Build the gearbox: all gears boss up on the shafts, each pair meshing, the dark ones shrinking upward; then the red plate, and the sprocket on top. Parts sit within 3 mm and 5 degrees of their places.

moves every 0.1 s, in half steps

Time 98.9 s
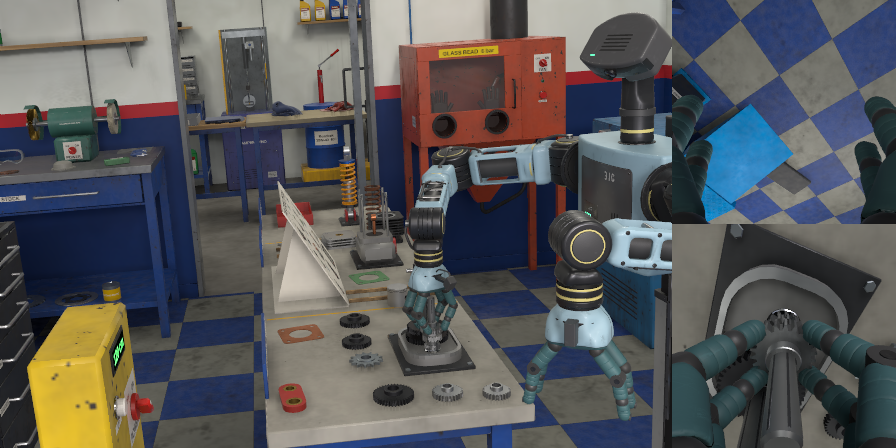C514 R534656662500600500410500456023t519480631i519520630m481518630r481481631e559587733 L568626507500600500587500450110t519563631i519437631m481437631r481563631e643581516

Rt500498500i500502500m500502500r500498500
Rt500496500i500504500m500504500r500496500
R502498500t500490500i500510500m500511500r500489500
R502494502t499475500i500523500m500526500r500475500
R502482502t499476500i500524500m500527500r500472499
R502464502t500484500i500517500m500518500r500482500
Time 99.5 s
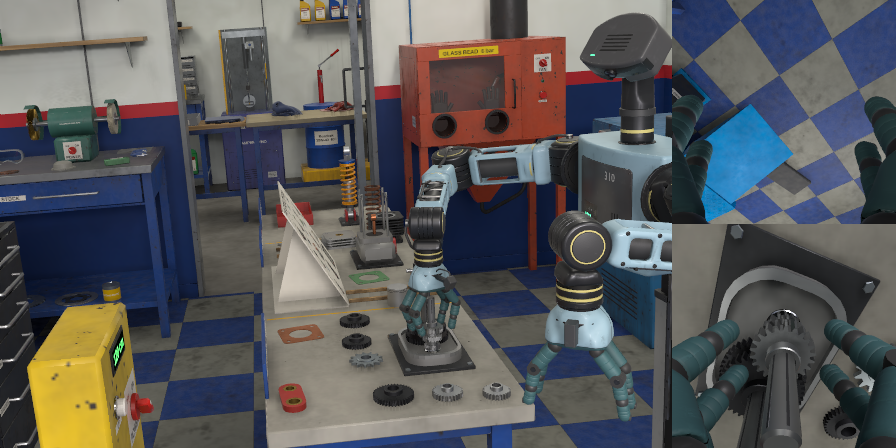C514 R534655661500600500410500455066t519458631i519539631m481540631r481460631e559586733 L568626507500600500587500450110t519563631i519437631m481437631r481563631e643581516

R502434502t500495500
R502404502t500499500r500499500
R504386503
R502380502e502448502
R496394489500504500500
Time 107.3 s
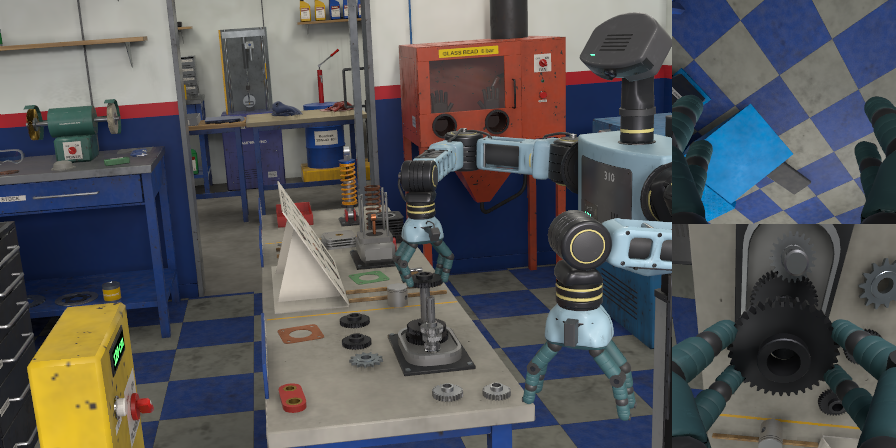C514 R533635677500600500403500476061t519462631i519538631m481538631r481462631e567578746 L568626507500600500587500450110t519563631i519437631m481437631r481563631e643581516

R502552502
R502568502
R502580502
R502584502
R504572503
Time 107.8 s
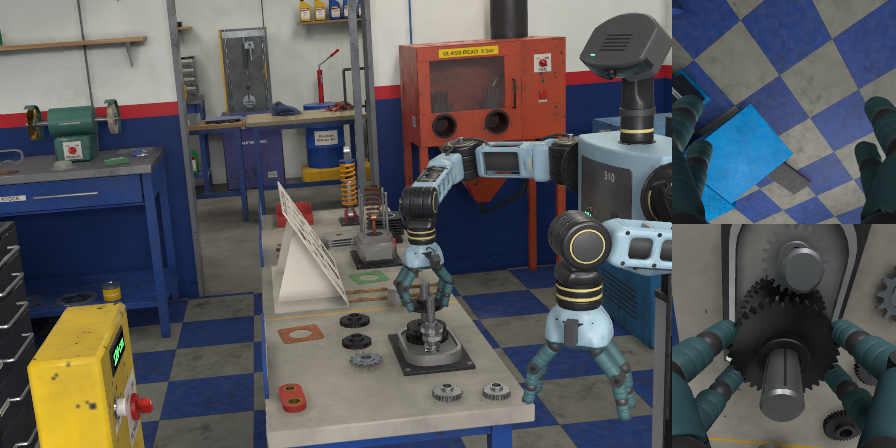C514 R533650677501600500403501476061t519462631i519539631m481538631r481462631e567583745 L568626507500600500587500450110t519563631i519437631m481437631r481563631e643581516

R504556503
R504532501
hold
hold
hold
hold
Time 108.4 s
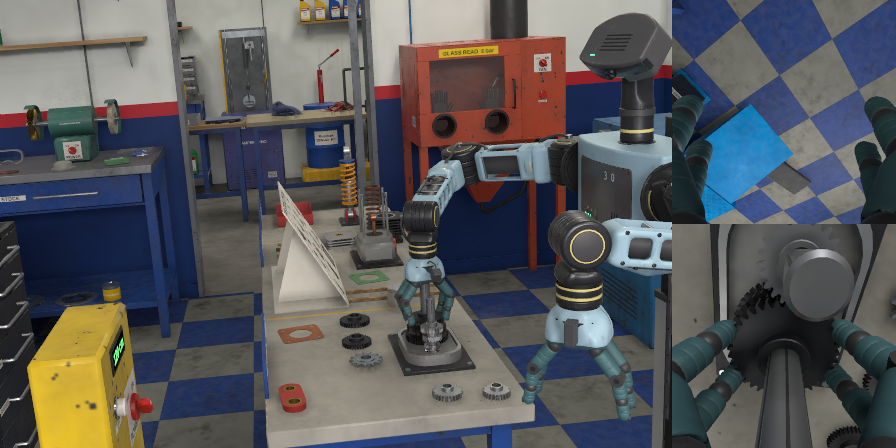C514 R533656677500600500403500476061t519462631i519539631m481538631r481462631e566586744 L568626507500600500587500450110t519563631i519437631m481437631r481563631e643581516

R502500502t500506500i500489499m500490499r500511499
Rt500501500i500499500m500501500r500499500
Rt500498500i500502500m500502500r500498500
Rt500496500i500504500m500504500r500496500
R502496502t500491500i500508500m500509500r500492500
R502492502i500508500m500509500r500492500
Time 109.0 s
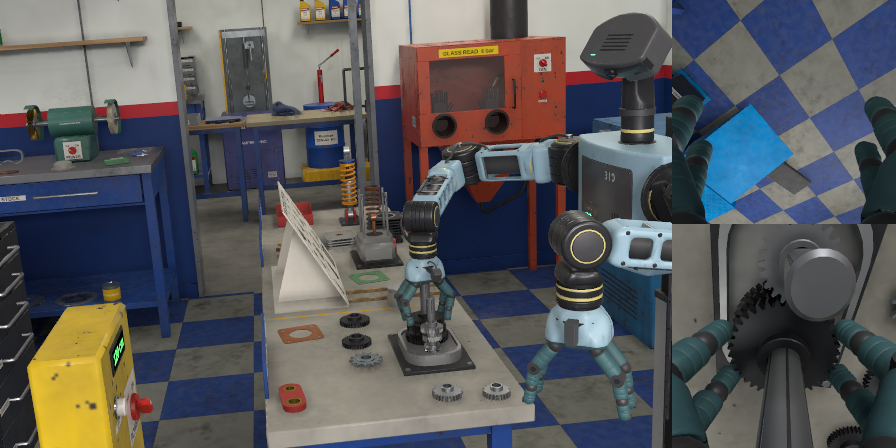C514 R533656677500600500403500476071t519456631i519543631m481542631r481457631e566586744 L568626507500600500587500450110t519563631i519437631m481437631r481563631e643581516

R502472502t499495500i500505500m500506500r500495500
R502450502t499499500m500502500e500474502
R502416500e501466504
R502388500e503460505
R504378499e502460502 Le498498500
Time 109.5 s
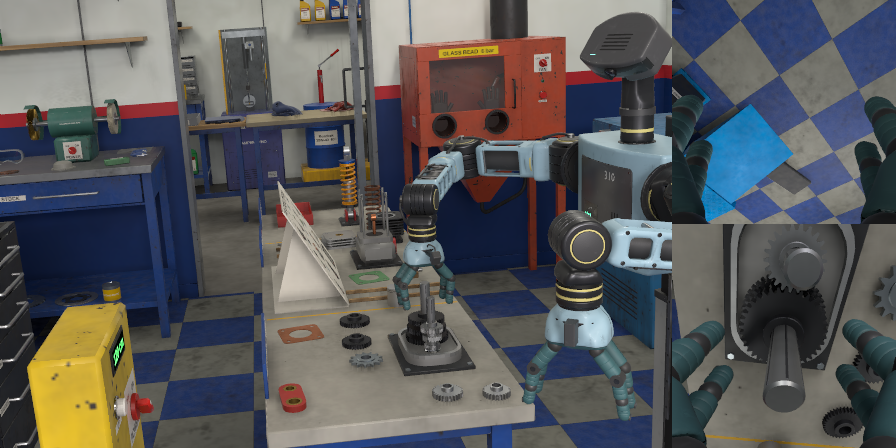C514 R533647677500600499403500476080t518452631i519548631m481548631r481453631e567582745 L568626507500600500587500450110t519563631i519437631m481437631r481563631e643581516

R507386493500496500500e497458493
R514412474500490500500e488468484
R524440449500480500500
R537466417500472500500
R548486394500466500500
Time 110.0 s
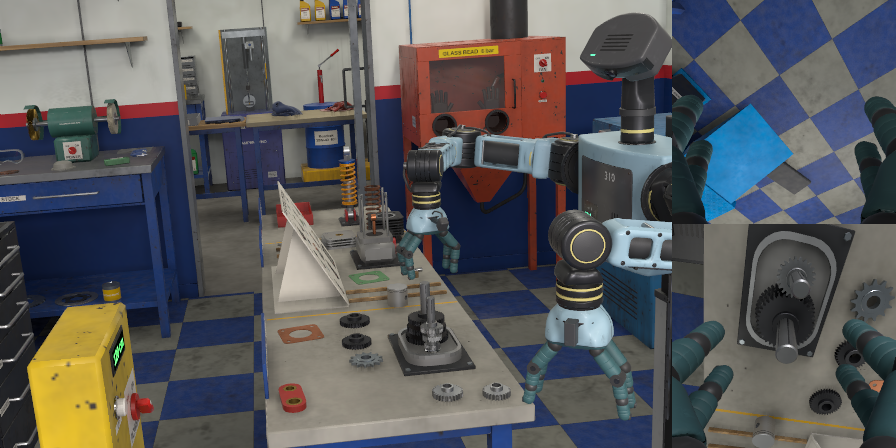C514 R536627670500600499405500468080t518452631i519548631m481548631r481453631e564576741 L568626507500600500587500450110t519563631i519437631m481437631r481563631e643581516

R555502377500462500500
R560516371500460500500
R560528371500460500500e453506384
R559538373498460500500e461510381
R557550377498460500500e470518378
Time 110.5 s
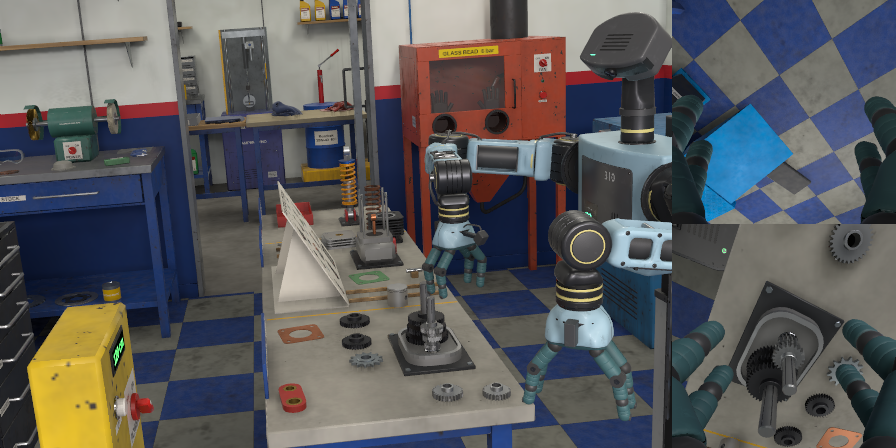C514 R547630644500600501418500443080t518452631i519548631m481548631r481453631e554576720 L568626507500600500587500450110t519563631i519437631m481437631r481563631e643581516

R554562381498462500500e479522382
R551576386498464500500 Le498502500
R546588396498466500500
R539600415498470502500
R532608434498474502500
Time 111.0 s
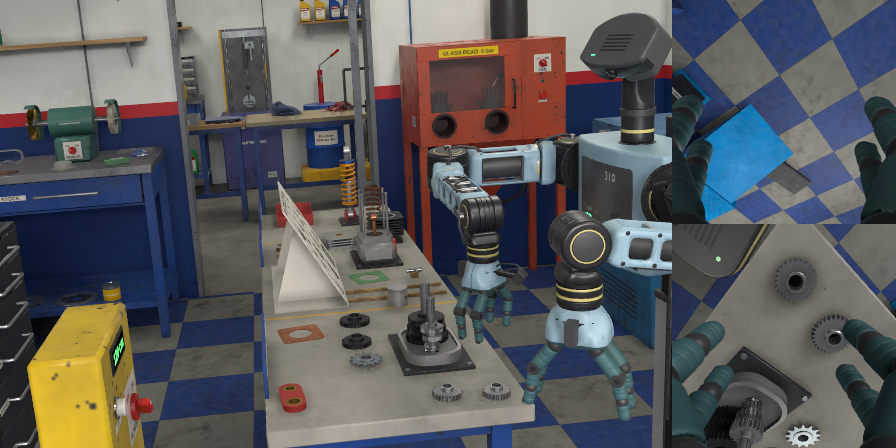C514 R557646621500600501434501425080t518452631i519548631m481548631r481453631e551581697 L568626507500600500587500450110t519563631i519437631m481437631r481563631e643581516

R522600459498482502500
R511582477
R505552493
R502526498
hold
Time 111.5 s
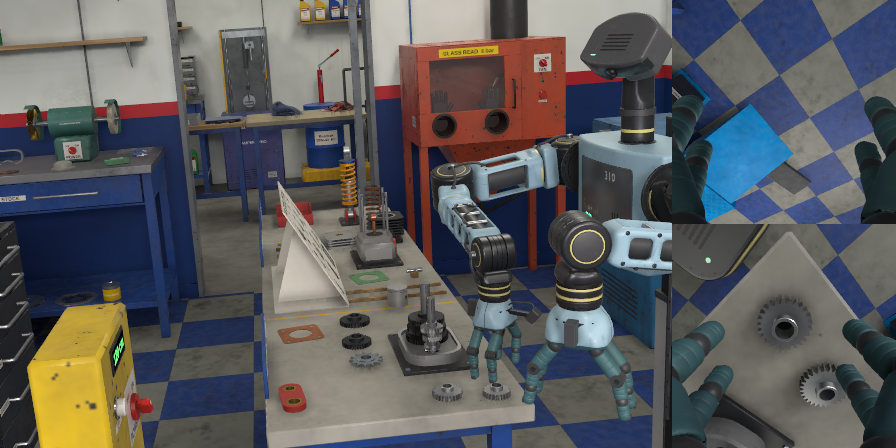C514 R559660615500600501440501420080t518452631i519548631m481548631r481453631e552589690 L568626507500600500587500450110t519563631i519437631m481437631r481563631e643581516

hold
hold
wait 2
R502506502t500506500i500494500m500495500r500506500
R502514502t500512500i500488500m500489500r500512500
R502520502t500512500i500488500m500489500r500512500
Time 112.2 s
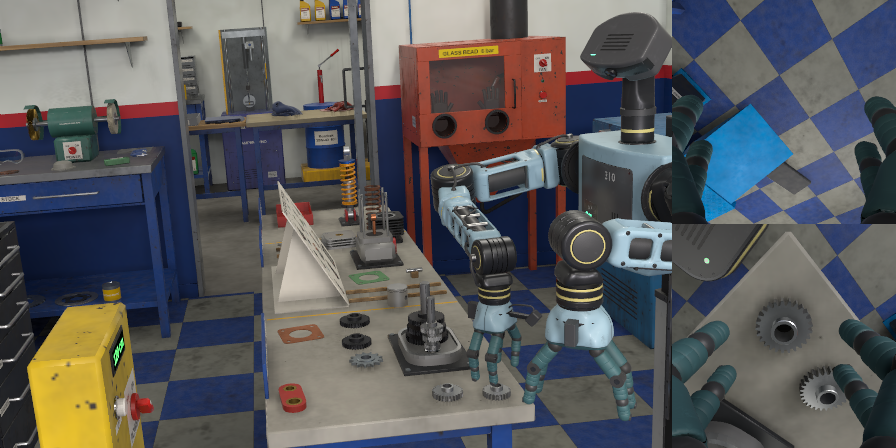C514 R559662615500600500440500420070t518458631i519543631m481544631r481457631e553590690 L568626507500600500587500450110t519563631i519437631m481437631r481563631e643581516

R502522502498500500500t500501500i500495500m500494500r500505500
R502522502t500504500i500494500m500493500r500507500
R502524502t500504500i500496500m500496500r500504500
R502524502i500494499m500495499r500506499
R502528502t500510499i500486498m500486498r500514498
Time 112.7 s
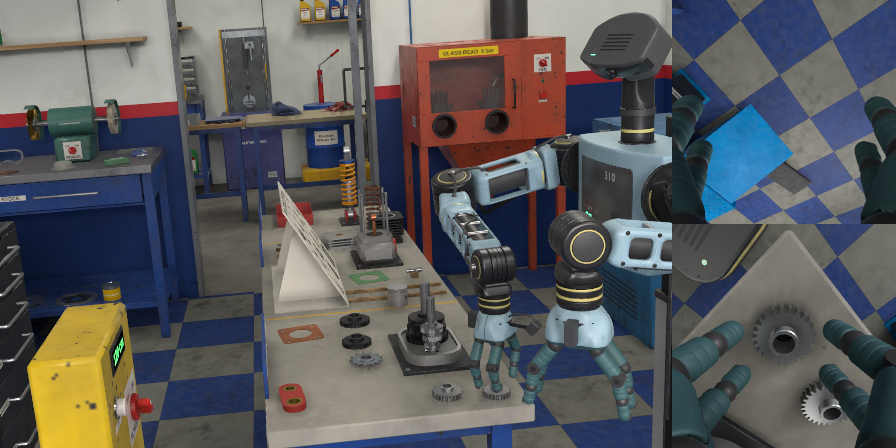C514 R559667615500600500440500420052t518466631i519534631m481534631r481467631e553593690 L568626507500600500587500450110t519563631i519437631m481437631r481563631e643581516

R502532502t500501500i500499500m500499500r500499500
R502534500r500496500
R502524500i500506501
hold
R502504502
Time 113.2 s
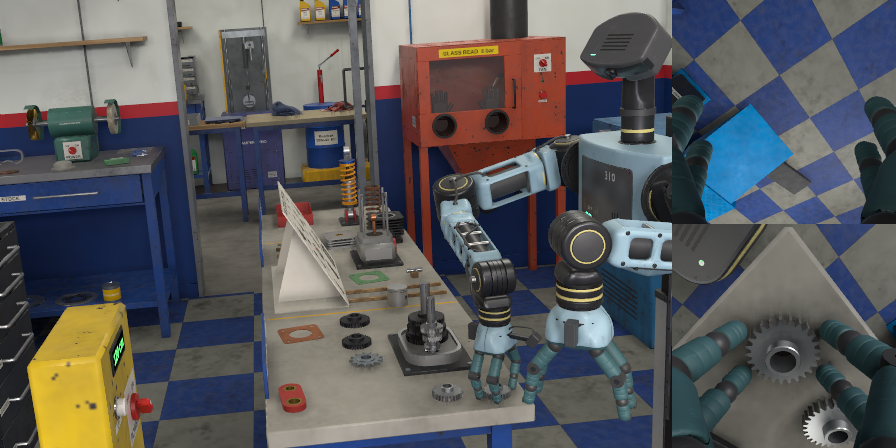C514 R559672615500600500440500420049t518467631i519532631m481532631r481467631e554596689 L568626507500600500587500450110t519563631i519437631m481437631r481563631e643581516

hold
hold
Rt500512500i500488500m500488500r500512501
hold
Rt500512500i500488500m500488500r500512500
Rt500501500i500494500m500491500r500513500
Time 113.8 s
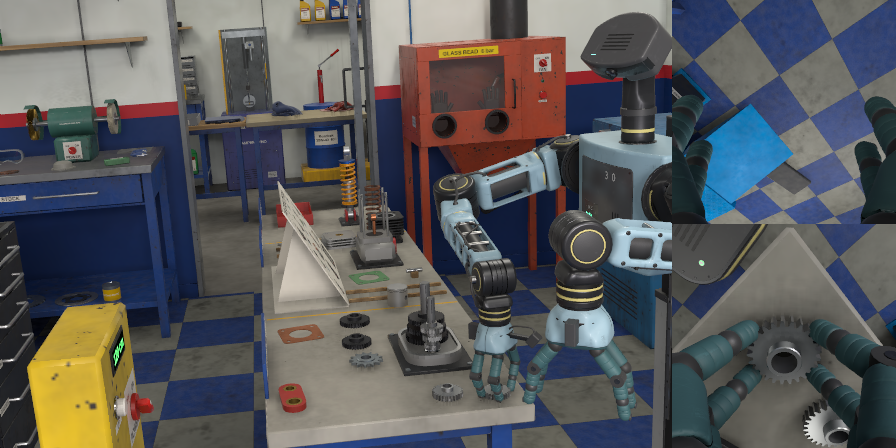C514 R559672615500600500440500420033t518476632i519525632m481525632r481476632e554596689 L568626507500600500587500450110t519563631i519437631m481437631r481563631e643581516

Rt500504499i500495499m500495499r500504499
Rt500509497i500487496m500488496r500511496
Rt500514495i500480492m500480492r500518493
Rt500515495i500479492m500479492r500520492
R501492504t500514496
R501476504t500513496r500519493
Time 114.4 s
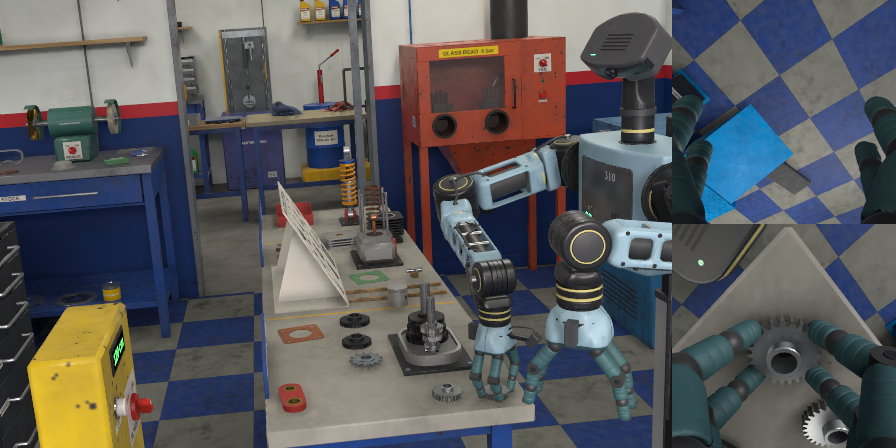C514 R559672615500600500440500420030t519477631i519523631m481523631r481477631e554596689 L568626507500600500587500450110t519563631i519437631m481437631r481563631e643581516

R501450504
R499424508500502500500
R496400516500504500500e489448521
R488384528500510500500
R480378541500514500500
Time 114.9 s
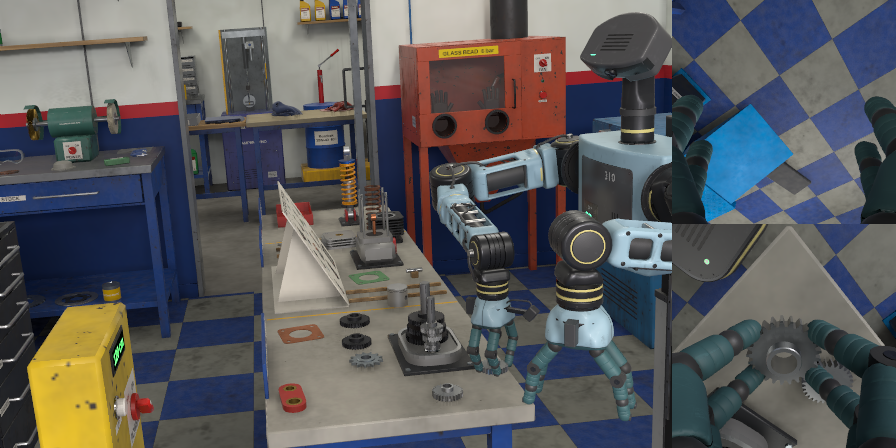C514 R558657617500600499438499421029t519478631i519523631m481523631r481477631e552588693 L568626507500600500587500450110t519563631i519437631m481437631r481563631e643581516

R474380555500518500500
R465388570500524500500
R460396581502526500500
R454408592502530498500
R448422601502534498500e514460595
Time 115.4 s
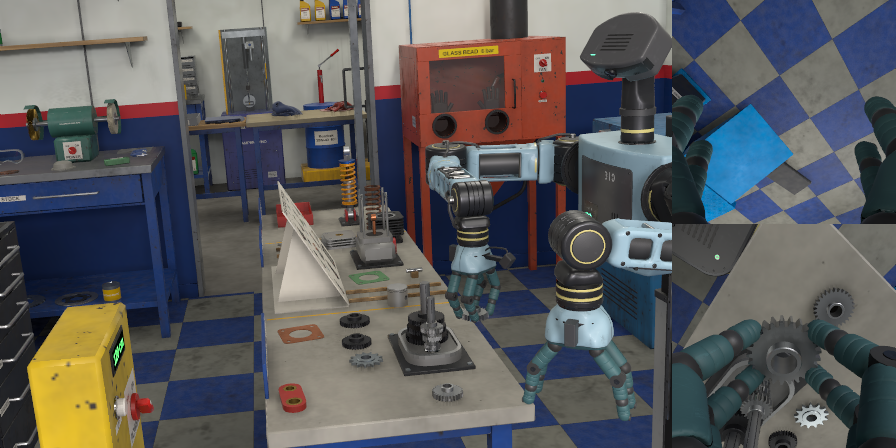C514 R551635630500600499427499432029t519478631i519523631m481523631r481477631e551578708 L568626507500600500587500450110t519563631i519437631m481437631r481563631e643581516

R445440609500536498500
R442456615500538500500
R442476615502538500500
R445496609502534500500
R454512592502528500500
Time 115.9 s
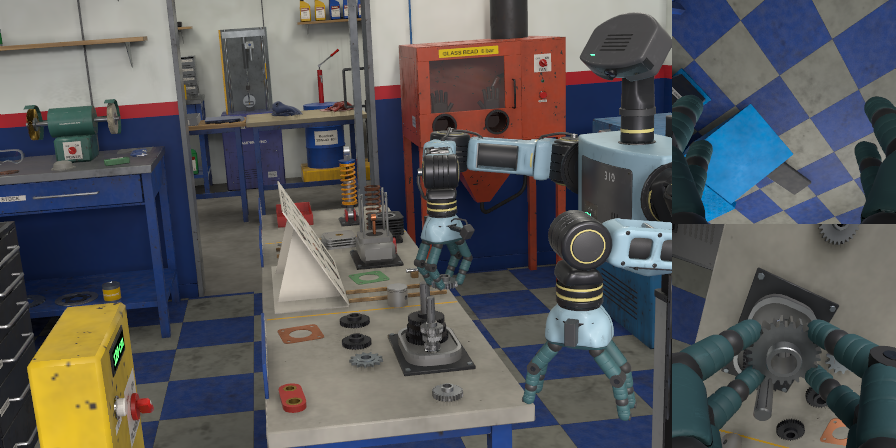C514 R540627652500600499412500452029t519478631i519523631m481523631r481477631e556575727 L568626507500600500587500450110t519563631i519437631m481437631r481563631e643581516

R465522572502518500500
R476520549500510500500
hold
R496504514
hold
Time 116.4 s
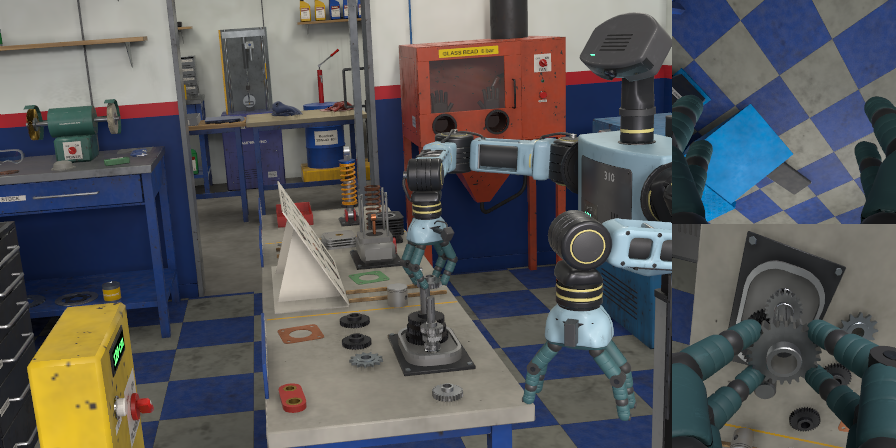C514 R534631662500600499409500459029t519478631i519523631m481523631r481477631e560577735 L568626507500600500587500450110t519563631i519437631m481437631r481563631e643581516

R502500502
hold
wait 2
R502510502
R504524503500498500500
R504536503
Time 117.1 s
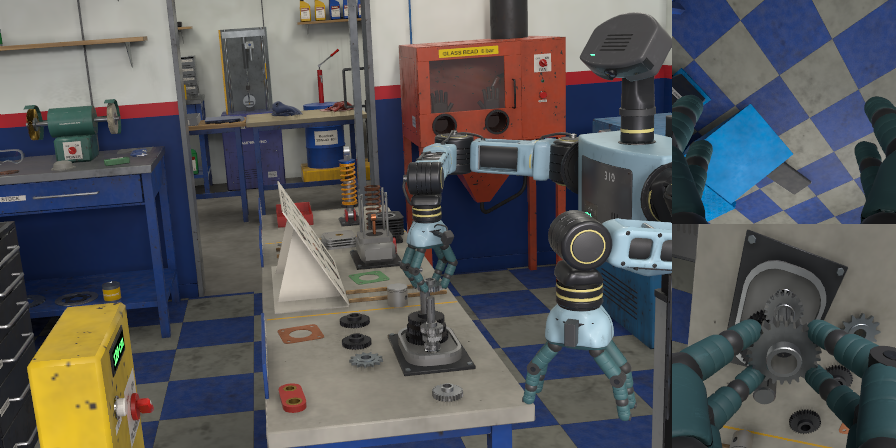C514 R534632662500600499409500459029t519478631i519523631m481523631r481477631e560578735 L568626507500600500587500450110t519563631i519437631m481437631r481563631e643581516

R502542502
R502542502t499513496i501480492m501480492r501519493e498514498
R502544502i501480492m501480492r501519493e498512498
R502552502i501480492m501480492r501519493e500514500
R502558502i501480493m501480493r501519494
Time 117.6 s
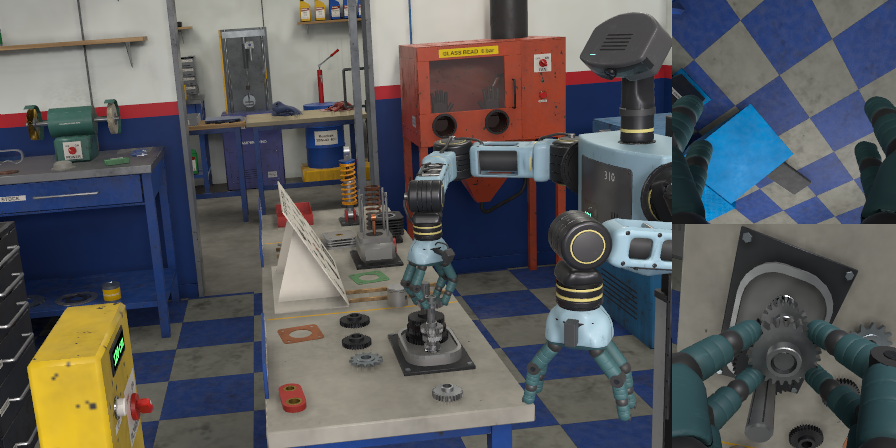C514 R534643662500600500409500459029t519477631i519523631m481523631r481477631e559581734 L568626507500600500587500450110t519563631i519437631m481437631r481563631e643581516

R502556502i501480493m501480493r501519493
R504548503i501480493m501480493r501519493
R504530503i502480493m501480493r502519493
Ri502480493m502480493r502519493
Ri502480493m502480493r502519493
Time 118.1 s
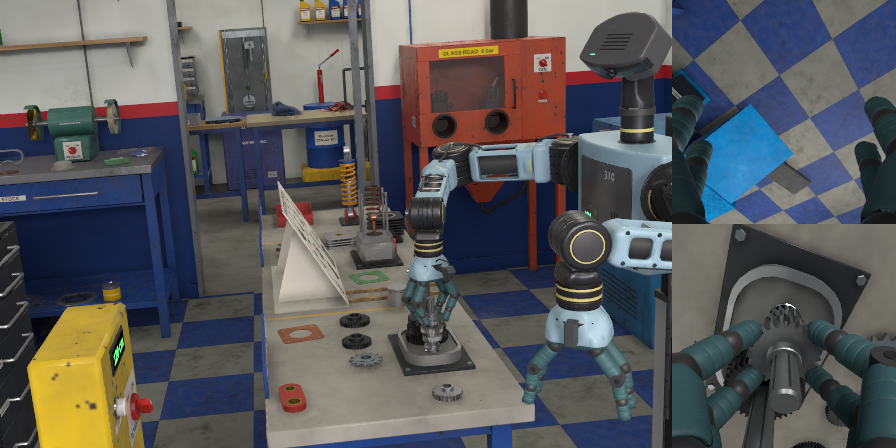C514 R535651662500600500409500459029t519477631i519523631m481523631r481477631e559584734 L568626507500600500587500450110t519563631i519437631m481437631r481563631e643581516

Ri502480493m502480493r502519493
Ri502480493m502480493r502519493
R502498502i502480493m502480493r502519493
R502500502t500506498i501490497m501490497r501510497
Rt500501500i500500501m500501500r500500499
Rt500498500i500502500m500502500r500498500
Rt500496500i500504500m500504500r500496500
Rt500489500i500510499m500510500r500490500
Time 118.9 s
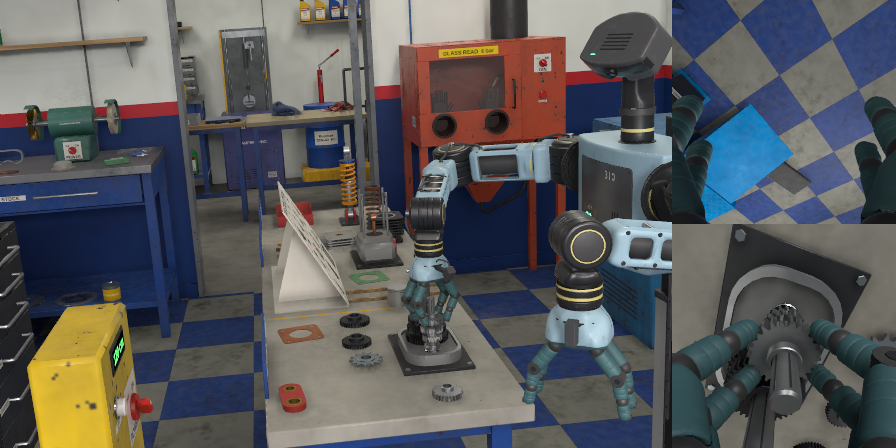C514 R535651662500600500409500459034t519476631i519525631m481525631r481475631e559584734 L568626507500600500587500450110t519563631i519437631m481437631r481563631e643581516

R502496502t499477500i500522499m500522500r500477500
R502484502t499483500i500517500m500518500r500482500
R502464502m500511500r500489500
R502436502t500499500i500503500r500497500
R500404502
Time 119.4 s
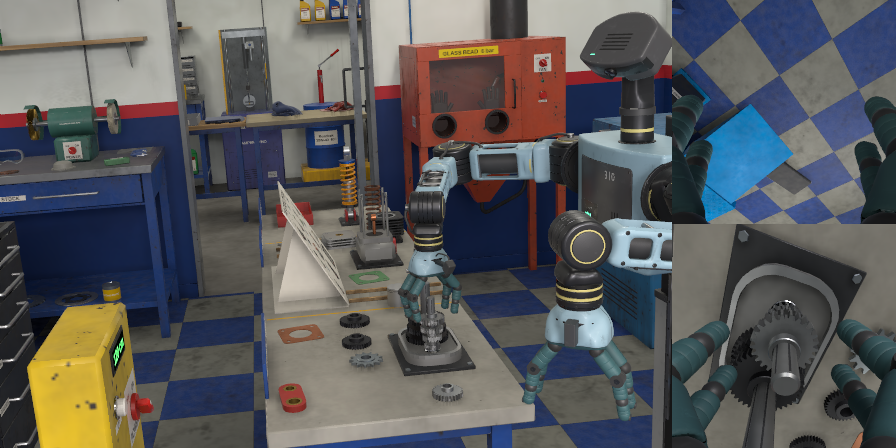C514 R534646662500600499409500459073t518455631i519544631m481544631r481455631e559583734 L568626507500600500587500450110t519563631i519437631m481437631r481563631e643581516

R499394506500502500500
R496402512500506500500e505458507
R486424526500514500500
R473446545500526498500
R457464568500538498500
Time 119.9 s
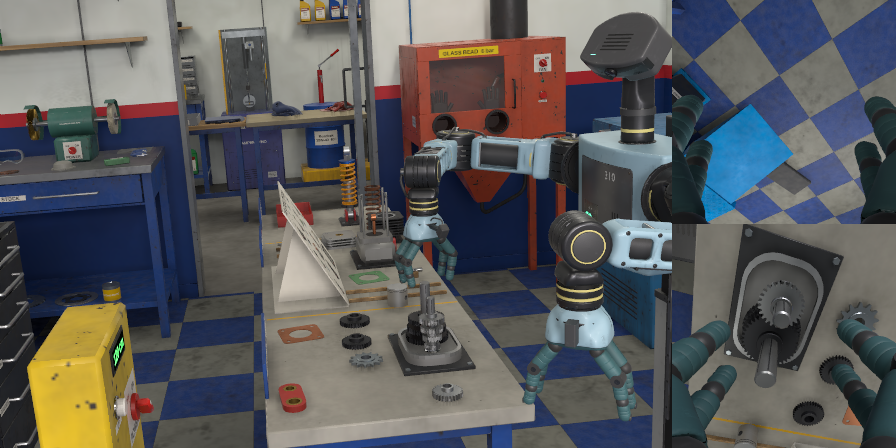C514 R532628665500600499406500465072t518456631i519544631m481545631r481455631e561576737 L568626507500600500587500450110t519563631i519437631m481437631r481563631e643581516

R444476591500550500500
R433486607500556500500
R428494617502560500500
R425502620502560500500
R425510620502560500500e526502530
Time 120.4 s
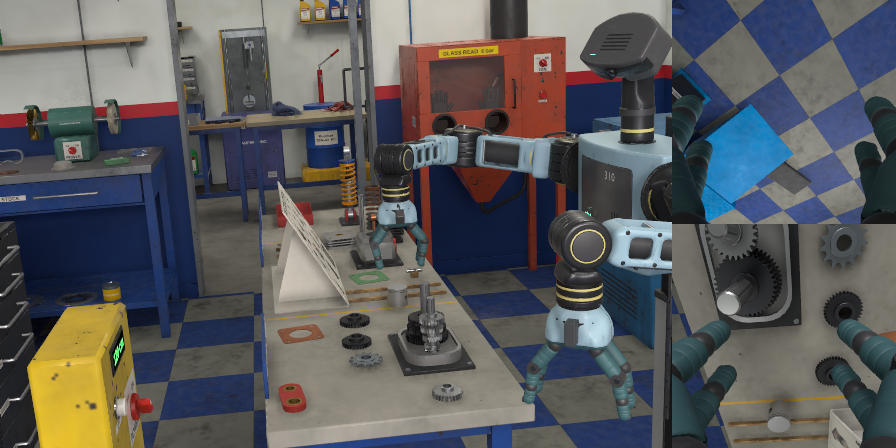C514 R519626685501600499400501502072t518456631i519544631m481545631r481455631e567576745 L568626507500600500587500450110t519563631i519437631m481437631r481563631e643581516

R425520620502560502500
R426530618502560502500
R428542615502558502500
R431558611502556500500
R436574602502554500500
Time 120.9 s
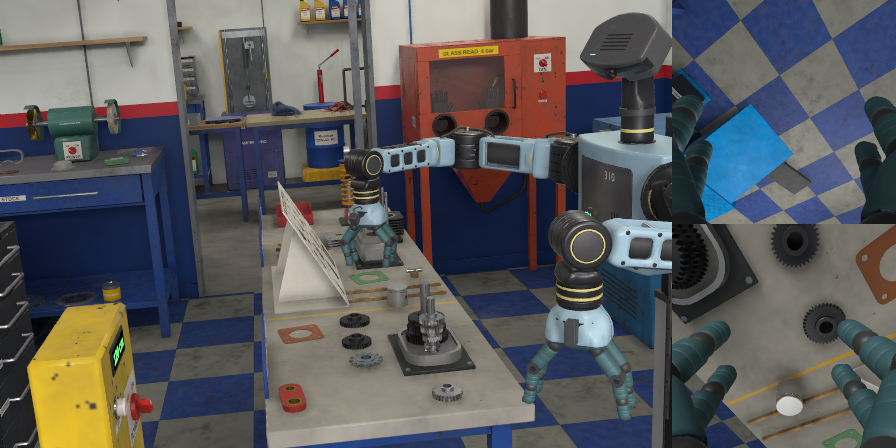C514 R504632708501600499409501542072t518456631i519544631m481545631r481455631e569578748 L568626507500600500587500450110t519563631i519437631m481437631r481563631e643581516

R444592589502550502500
R455606572502542502500
R468616554502532502500e485536480
R481610536502522502500e485534480
R491594521e487528482
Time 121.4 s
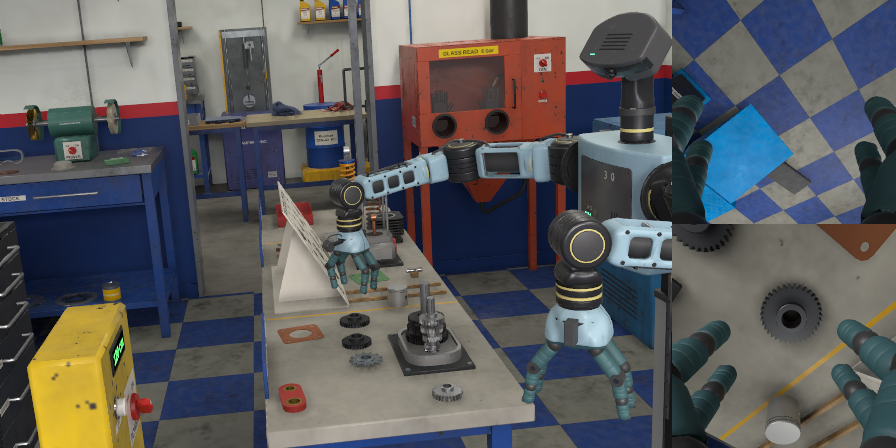C514 R495652722501600499425501566072t518456631i519544631m481545631r481455631e567585745 L568626507500600500587500450110t519563631i519437631m481437631r481563631e643581516

R497566508
R500538502502502502500
hold
hold
hold
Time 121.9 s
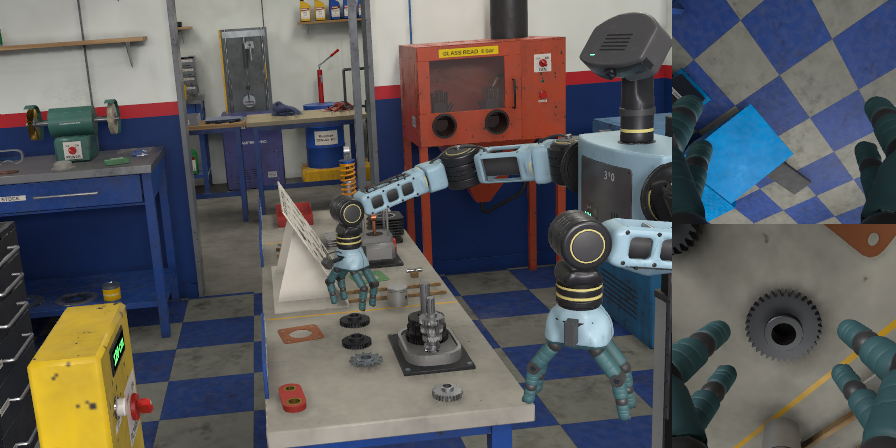C514 R494661723500600500426500568072t518456631i519544631m481545631r481455631e566588743 L568626507500600500587500450110t519563631i519437631m481437631r481563631e643581516

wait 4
R502498498
hold
hold
hold
R502516502
R503532505
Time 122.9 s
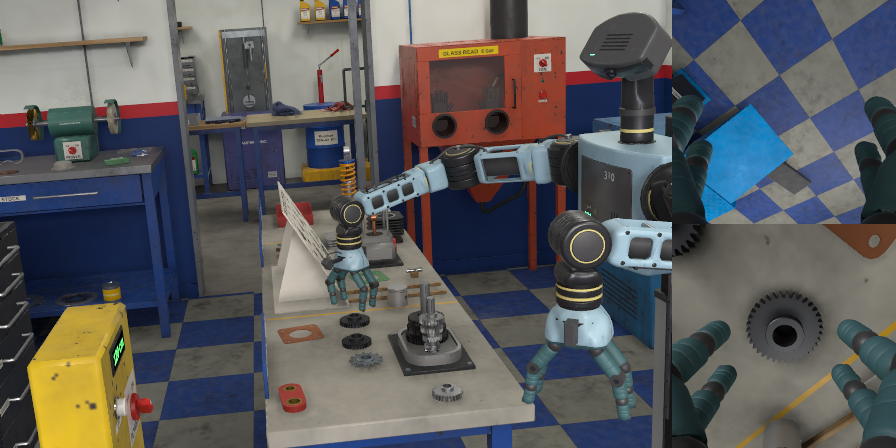C514 R494661723500600500426500568072t518456631i519544631m481545631r481455631e566588743 L568626507500600500587500450110t519563631i519437631m481437631r481563631e643581516

R503546505
R503550505
R504546503
R502538502
R502526500
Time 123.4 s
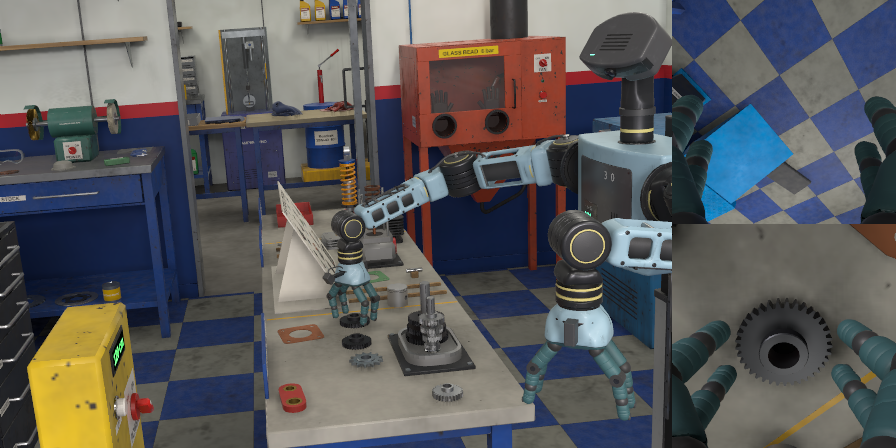C514 R494671723500600500426500568072t518456631i519544631m481545631r481455631e565592741 L568626507500600500587500450110t519563631i519437631m481437631r481563631e643581516

hold
hold
hold
Rt500506500i500494500m500495500r500506500
Rt500512500i500488500m500489500r500512500
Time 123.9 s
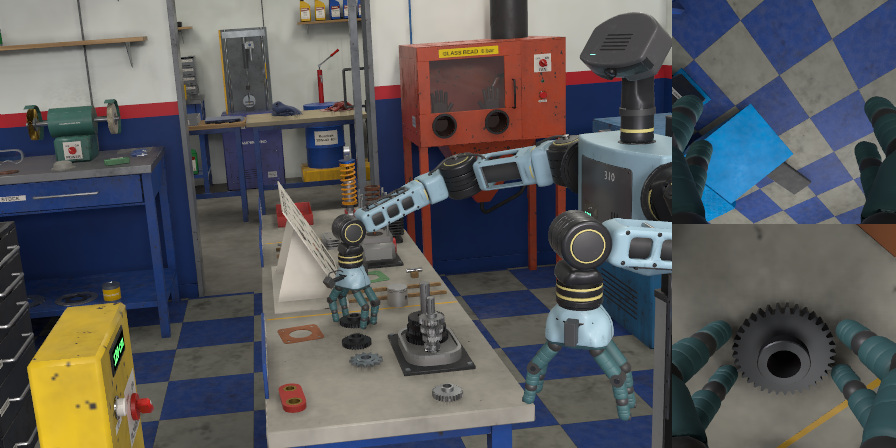C514 R494672723500600500426500568067t519459631i519542631m481543631r481458631e565593741 L568626507500600500587500450110t519563631i519437631m481437631r481563631e643581516

Rt500512500i500488500m500489500
Rt500512500i500488500m500489500r500512500
Rt500501500i500499500m500496500r500501500
Rt500505499i500492499m500492499r500508499
Rt500510498i500483497m500484497r500516497
Rt500514497i500477495m500479495r500522495
R502498502m500479496
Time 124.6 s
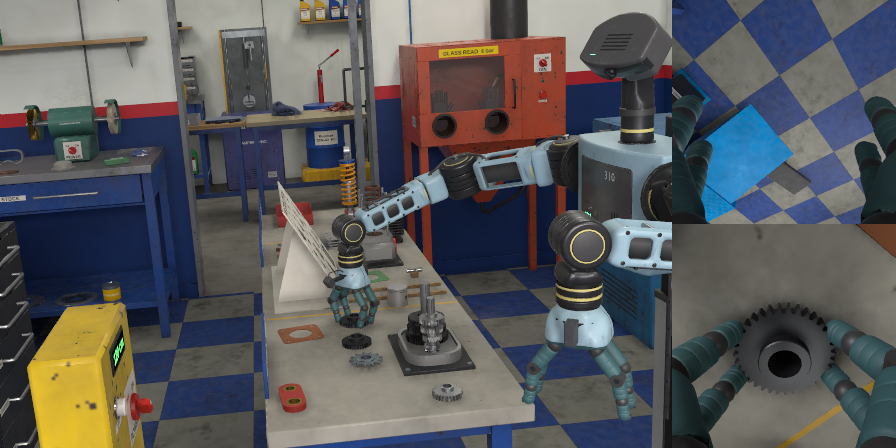C514 R494672723500600500426500568053t519466631i519535631m481536631r481465631e565593741 L568626507500600500587500450110t519563631i519437631m481437631r481563631e643581516

R502484502
R502464500i500479496r500520496
R505434497500498500500
R511410492500494500500
R519388481500488500500
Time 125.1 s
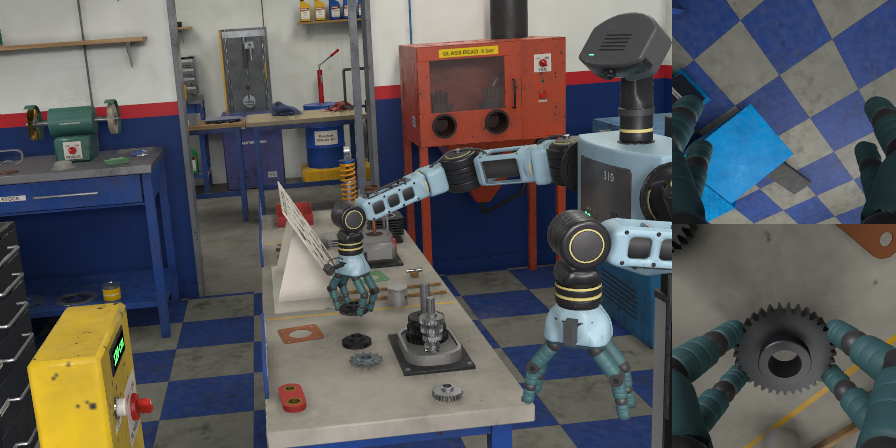C514 R495662723500600500425500566053t519466631i519535631m481536631r481465631e566589743 L567626507500600500587500450110t519563631i519437631m481437631r481563631e643581516

R529378470500482500500e516452527
R539378455500476500500
R549384443498470500500
R561396432498464500500
R568406423500458498500
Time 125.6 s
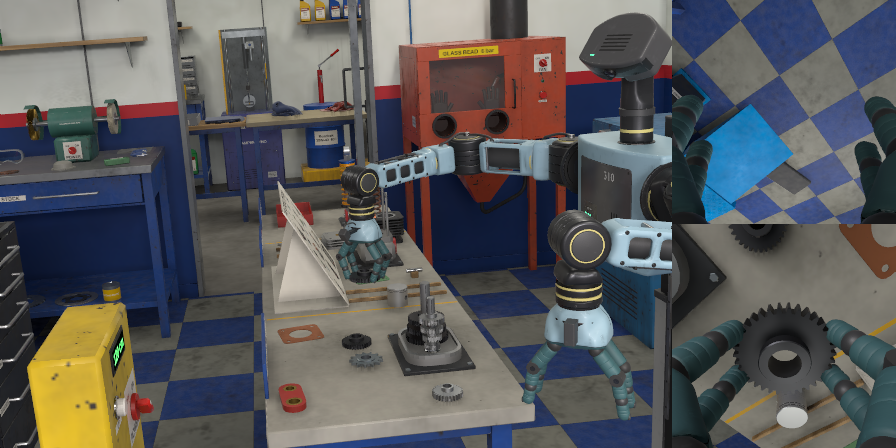C514 R503640712499600500414499551053t519466631i519535631m481536631r481465631e570581749 L568626507500600500587500450110t519563631i519437631m481437631r481563631e643581516

R573418418500456498500
R574432414500454498500
R576446412500452500500
R576458410500452498500e491484491
R578472409498452498500e488482486
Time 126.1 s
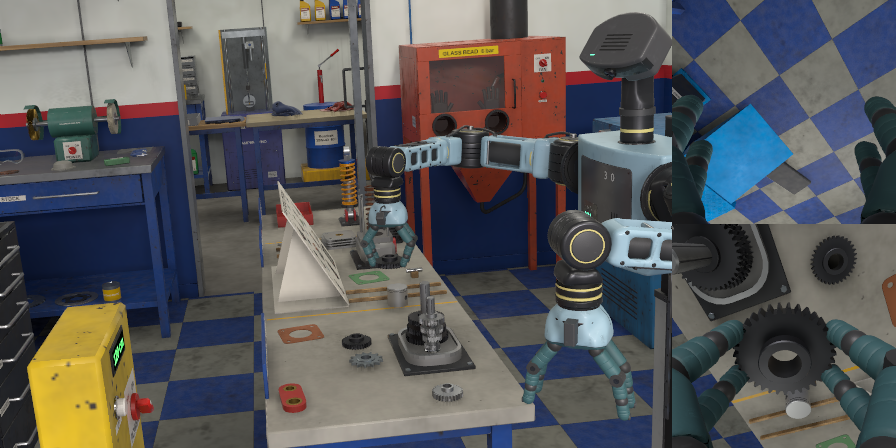C514 R518628695499600501402499521053t519466631i519535631m481536631r481465631e571578750 L568626507500600500587500450110t519563631i519437631m481437631r481563631e643581516

R578484409498454498500e483490481
R576500414498456498500e481496479
R568510421498462498500
R556518438500472500500
R541520454500484500500
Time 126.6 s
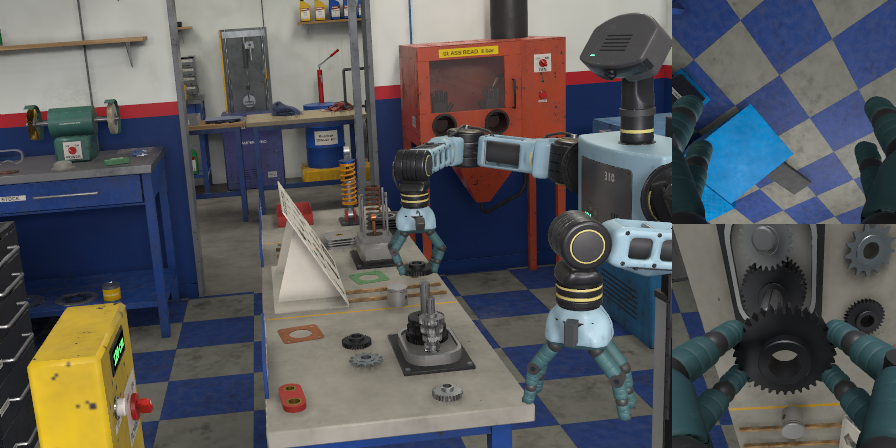C514 R531629679499600501400499495053t519466631i519535631m481536631r481465631e568576747 L568626507500600500587500450110t519563631i519437631m481437631r481563631e643581516

R527514472
hold
hold
R504500501
hold
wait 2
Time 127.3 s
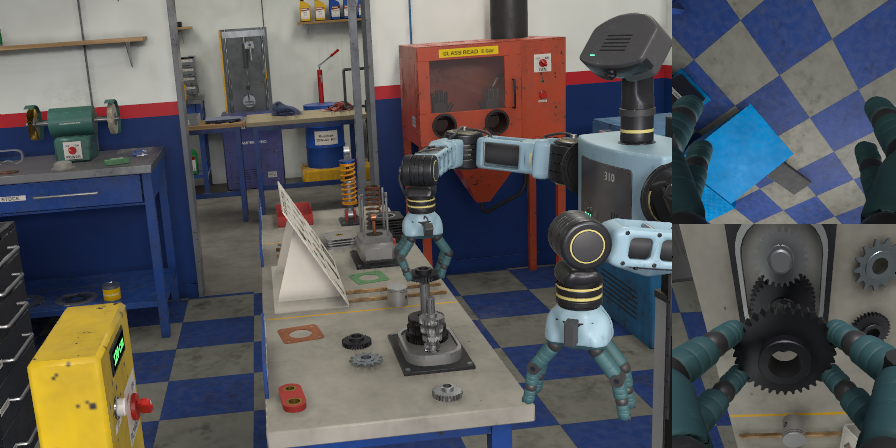C514 R533631676500600500400500493053t519466631i519535631m481536631r481465631e567577745 L568626507500600500587500450110t519563631i519437631m481437631r481563631e643581516

R504510501500498500500
R504522501500496500500
R504536501
R502544500
R502562502
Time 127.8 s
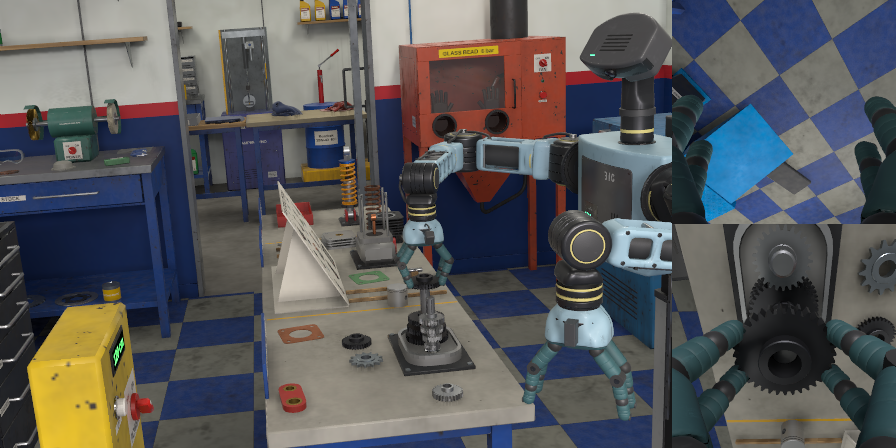C514 R533636676500600501400500492053t519466631i519535631m481536631r481465631e567579745 L568626507500600500587500450110t519563631i519437631m481437631r481563631e643581516

R502578500
R502576500
R502562500
R502538500
hold
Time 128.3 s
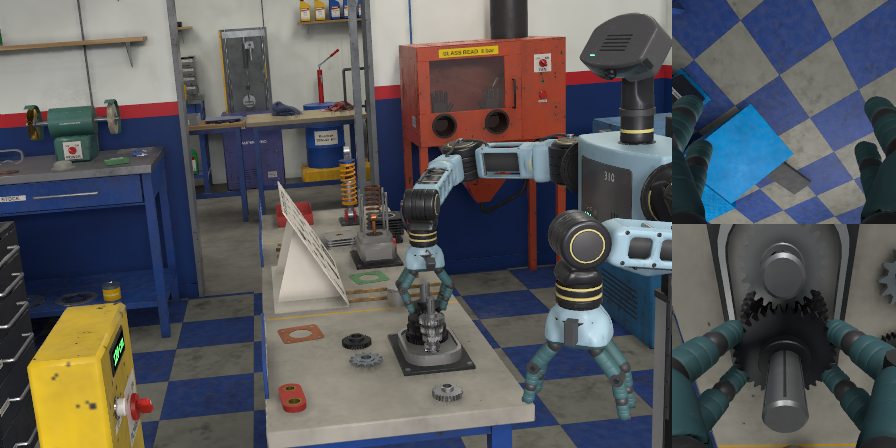C514 R533650676500600501400500491053t519466631i519535631m481536631r481465631e566584744 L568626507500600500587500450110t519563631i519437631m481437631r481563631e643581516

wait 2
R502498500
hold
R502500500t500506500i500489499m500490499r500510499
Rt500499500i500501500m500499500r500501500e497494495
R502500500t500498500i500502500m500502500r500498500
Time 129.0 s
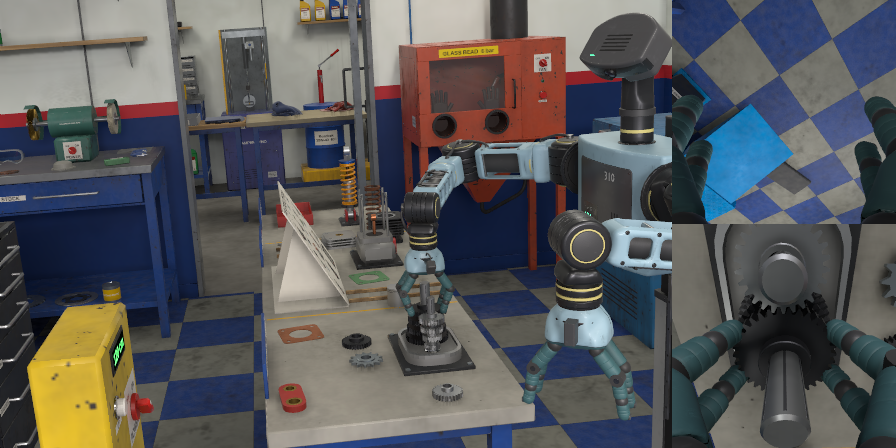C514 R533651676500600500400500491054t519465631i519536631m481536631r481464631e566584744 L568626507500600500587500450110t519563631i519437631m481437631r481563631e643581516

Rt500496500i500504500m500504500r500496500
R502498500t500491500i500509500m500509500r500491500
R502496502t500491500m500509500r500491500
R502482502t500494500i500505500m500505500r500495500
R502462502m500501500
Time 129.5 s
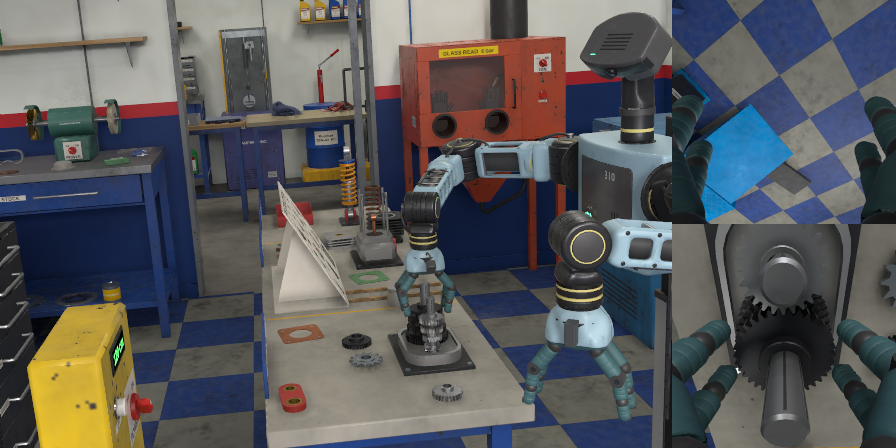C514 R533650676500600500400500491073t519456631i519544631m481545631r481455631e566584744 L568626507500600500587500450110t519563631i519437631m481437631r481563631e643581516

R502434502
R502404502
R503392496
R504400486500496500500
R504424462500490498500e478468470
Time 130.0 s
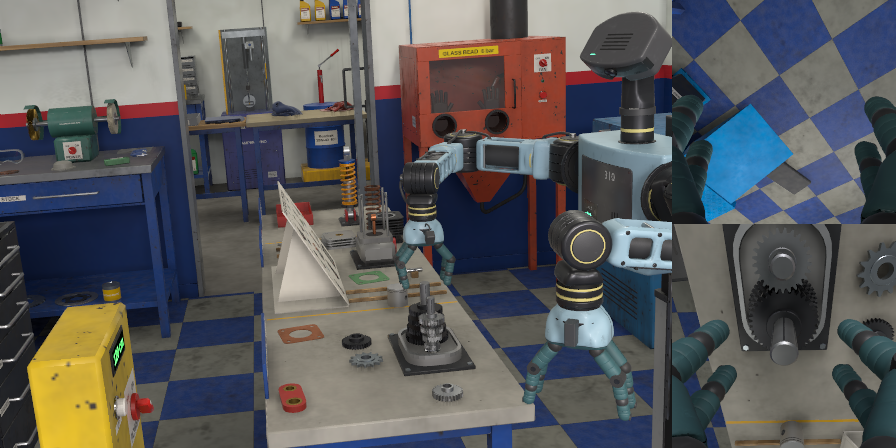C514 R533633675499600500400499491073t519455631i519544631m481545631r481455631e566578745 L568626507500600500587500450110t519563631i519437631m481437631r481563631e643581516

R505450428500484498500e460472441
R505474398500478500500
R509494376500474500500
R508512364500472500500
R511528362498472500500
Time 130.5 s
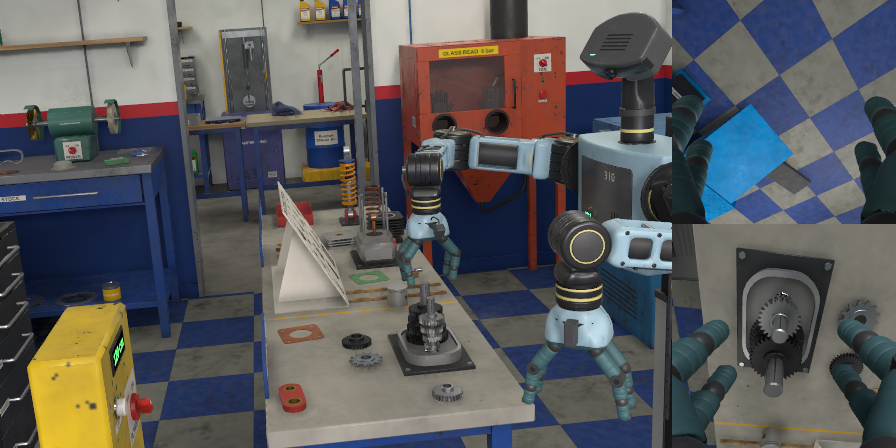C514 R534628656500600501403500476073t519455631i519544631m481545631r481455631e557575728 L568626507500600500587500450110t519563631i519437631m481437631r481563631e643581516

R510542364498474502500
R510556368498474502500e472522376
R509570376498476502500e482530380
R507584384498476502500e491534383
R507598400498478502500
